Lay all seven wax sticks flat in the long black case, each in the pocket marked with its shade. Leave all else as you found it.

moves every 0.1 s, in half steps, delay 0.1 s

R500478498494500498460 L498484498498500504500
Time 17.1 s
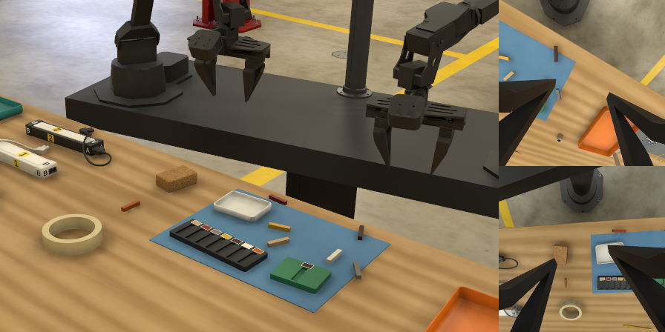C525 R497617580499600501591501458066 L571625524501600501591499458066

R508486495494492496460
R519496491493482492460
R531510484489468487500
R539522480487460483500
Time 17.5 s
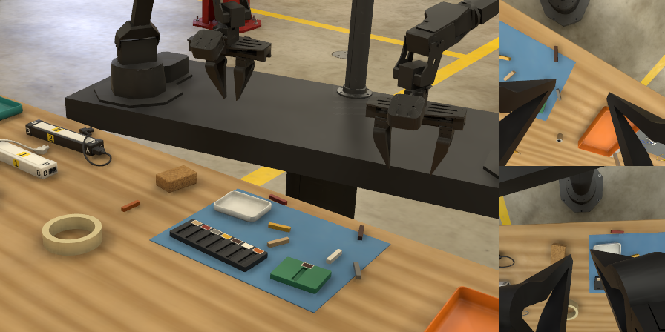C525 R498617579501600499593499463024 L571625524501600501591499458066

R543532479485456483500
R546538477483456483500
R546540477483456483500
R546540477481456485500
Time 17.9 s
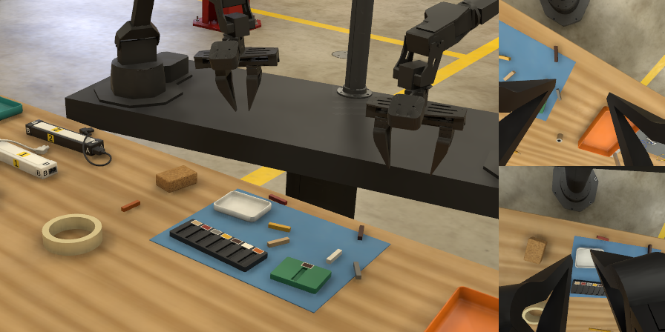C525 R504622576510599493598489487024 L571625524501600501591499458066

R544540477479456485500
R543540479479458485500
R543540479477458487500
R543540479475458486500
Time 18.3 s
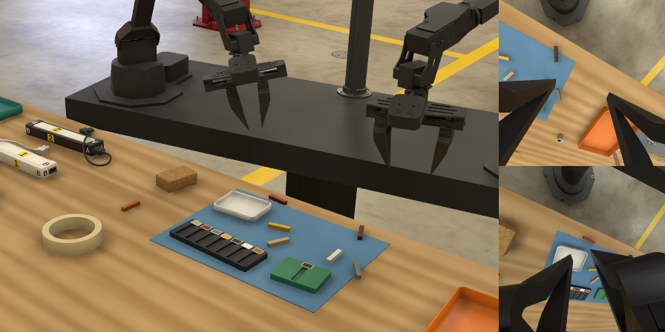C525 R510629572520597487597481512024 L571625524501600501591499458066

R541538479473458488500
R539538478473458490500
R535538480470460492500
R533538480468462492500
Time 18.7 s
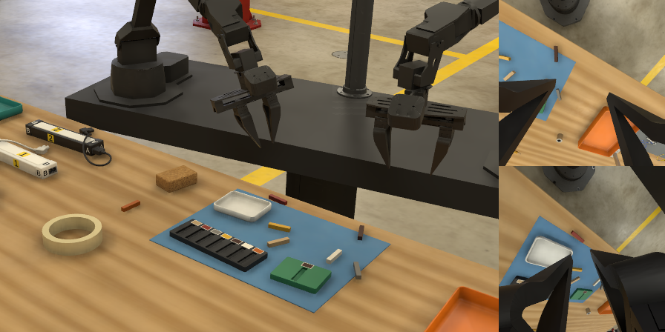C525 R516636569530593479590480538024 L571625524501600501591499458066

R531538480468464494500
R527536480466464494500
R523536481468468496500
R521534483468470498500
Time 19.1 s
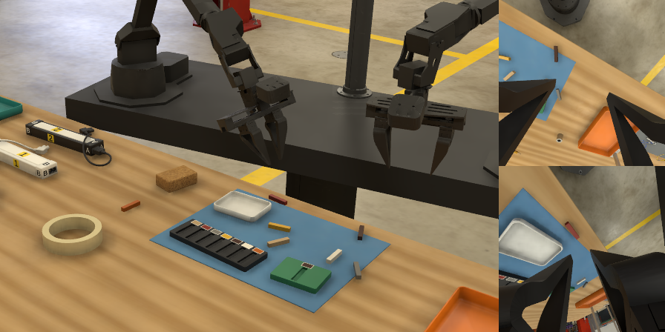C525 R520643566537588471580486559024 L571625524501600501591499458066

R517530485472476500500
R513528487474478500500
R511526491478484501500
R506522492480486501500
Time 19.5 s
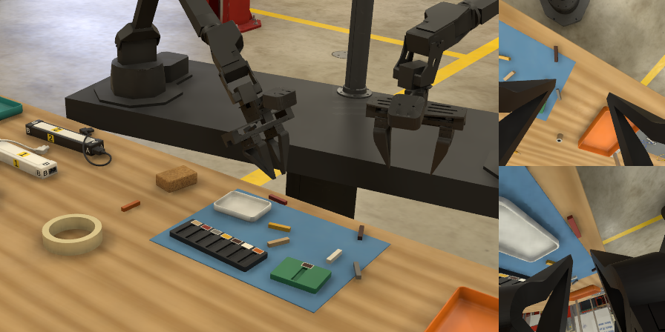C525 R522648563542583464570496571024 L571625524501600501591499458066

R506520496484490501500
R504516498
R504510500492496499500
R504504500
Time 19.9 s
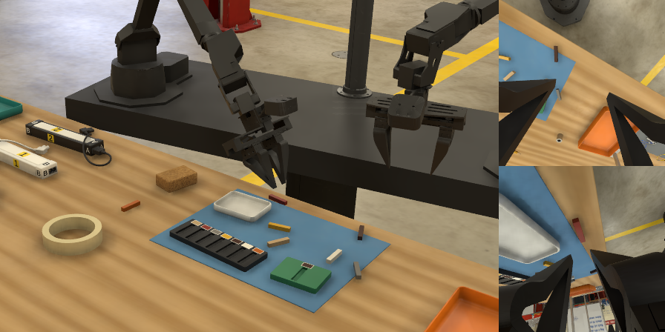C525 R522652563543581460566502575024 L571625524501600501591499458066

R504498500
hold
hold
R504502504
R505514508
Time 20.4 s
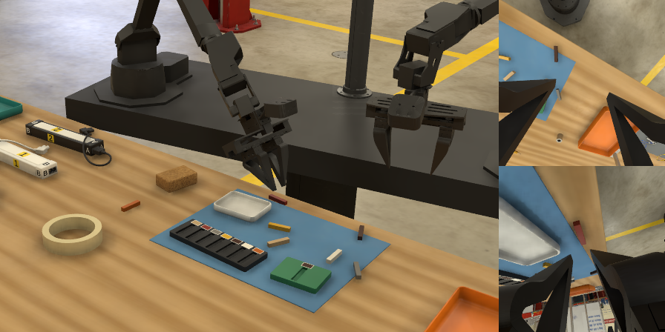C525 R522653563543580459566503575024 L571625524501600501591499458066

R507522510498498502500
R507524510
R506520506
R504514504
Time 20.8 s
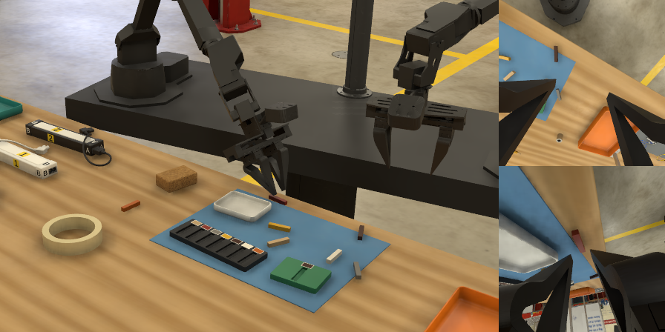C525 R523656564543581459565504576024 L571625524501600501591499458066

hold
hold
hold
hold
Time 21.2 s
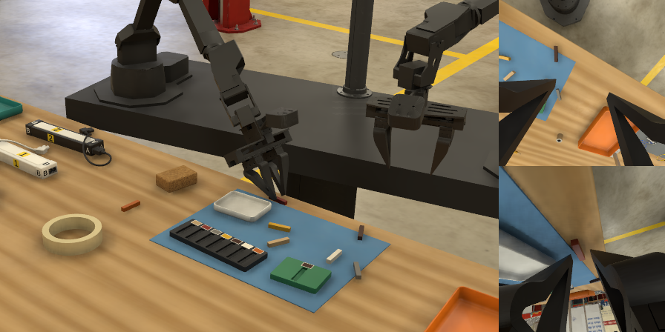C525 R523659565542581459565504576024 L571625524501600501591499458066

R504496500498500500476
hold
hold
hold
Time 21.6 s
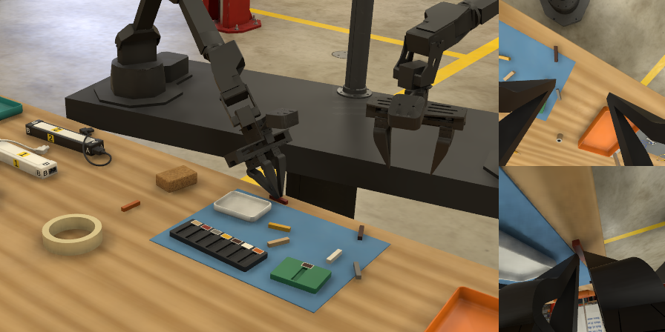C525 R523659565542581459565504576007 L571625524501600501591499458066

R504484496498500498500
R509444491494500494500
R511412483493502492500
R504418474500512494500
R496428462506522494500
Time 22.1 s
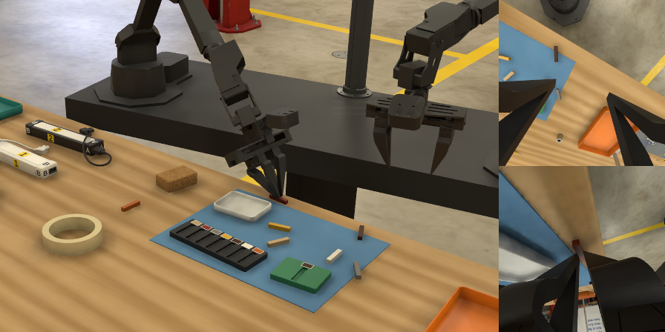C525 R523659565542582461565503576007 L571625524501600501591499458066

R485436449510534495500
R476444440512542497500
R470456438512546499500
R464472440512548501500
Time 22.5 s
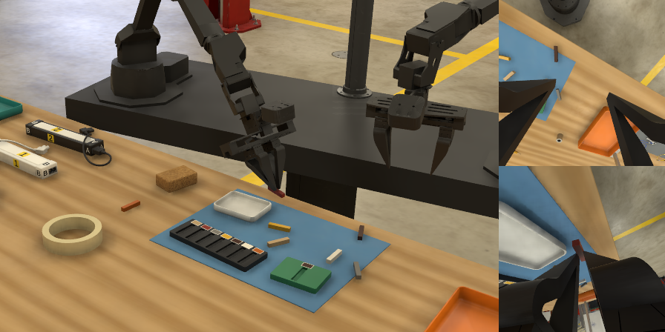C525 R521652559536584460579496562007 L571625524501600501591499458066

R462478439510550503500
R458480439508550503500
R456482441506552502500
R452482443502552502500
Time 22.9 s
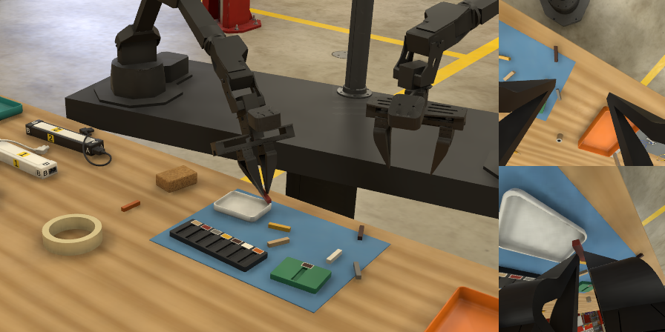C525 R515651551523588459593493537007 L571625524501600501591499458066

R450480443500552502500
R449480445498552504500
R449478445496552504500
R447478447494552504500
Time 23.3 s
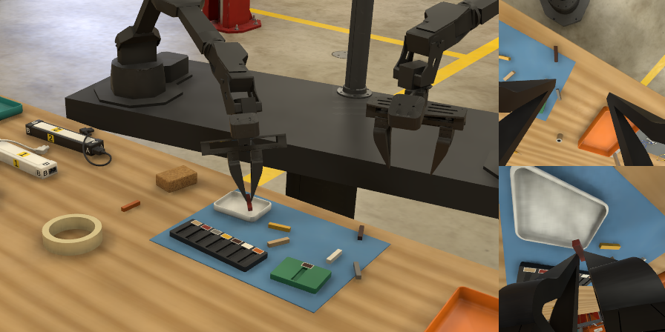C525 R507651544509589456599494509007 L571625524501600501591499458066

R447478449490552501500
R445478450488552501500
R445478452486552501500
R445478454486550501500
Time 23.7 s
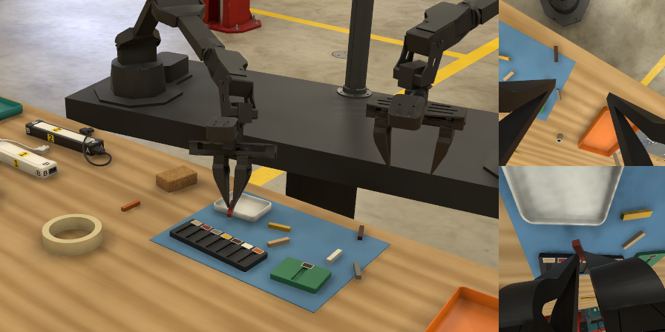C525 R499651537495588453598495480007 L571625524501600501591499458066

R449478457484548501500
R452478461484544501500
R456480465484540501500
R462482468484534499500
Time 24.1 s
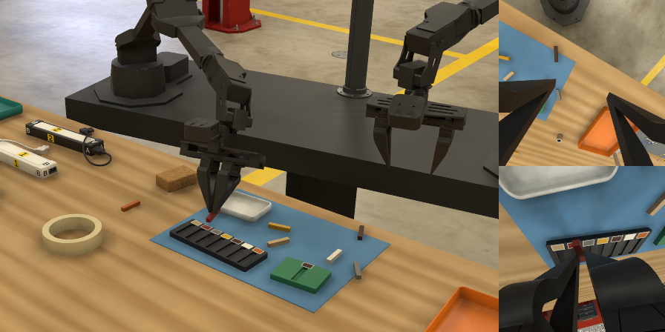C525 R491650532482585451589494456007 L571625524501600501591499458066

R468484472486528499500
R474486474488522499500
R481488479490516499500
R487490481492512499500
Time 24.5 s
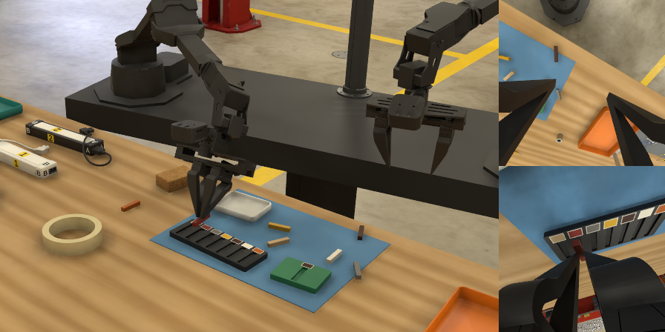C525 R487651529474583450582491443007 L571625524501600501591499458066

hold
hold
hold
hold
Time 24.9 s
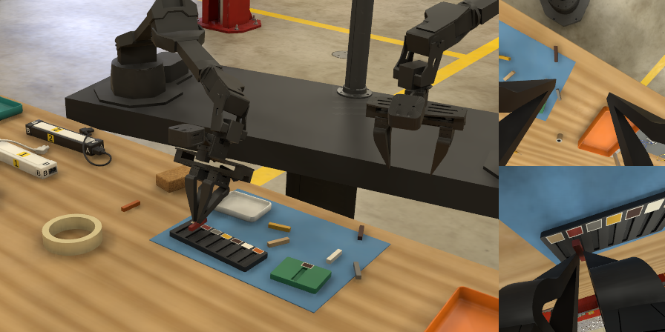C525 R486652528472582450580491441007 L571625524501600501591499458066

R499488490
R497496488494500498500
R497500488496500498500
R497500488496500500500
R497500488
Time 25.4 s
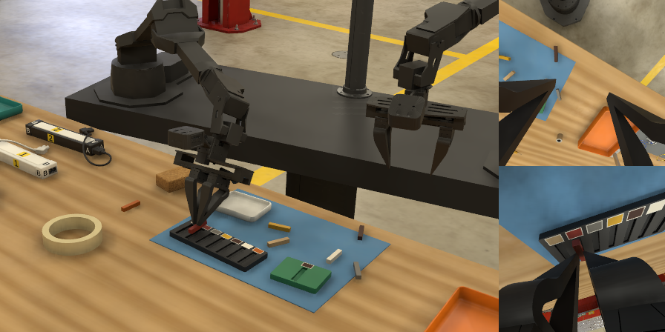C525 R486654528472582450580490441007 L571625524501600501591499458066

R499492484
R495490484
R491490483
R491488485
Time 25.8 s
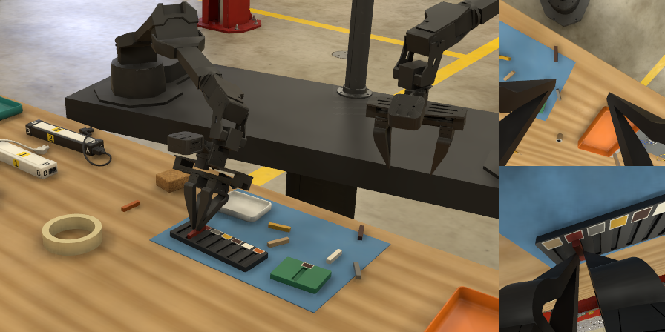C525 R485655527472582450580491441007 L571625524501600501591499458066

hold
hold
hold
R495486492496502500500
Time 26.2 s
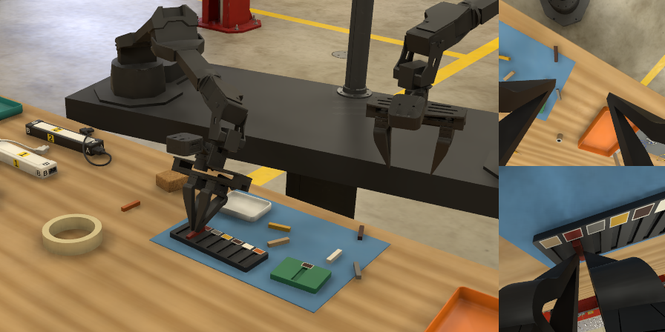C525 R485656526472582450580491441007 L571625524501600501591499458066

hold
R493486492494504500500
hold
R495488492
R495488492
hold
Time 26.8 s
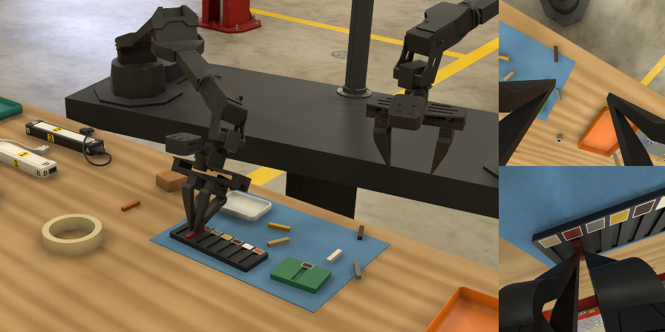C525 R485656525471581449579490440007 L571625524501600501591499458066

hold
R497488492496500500512
hold
hold
hold
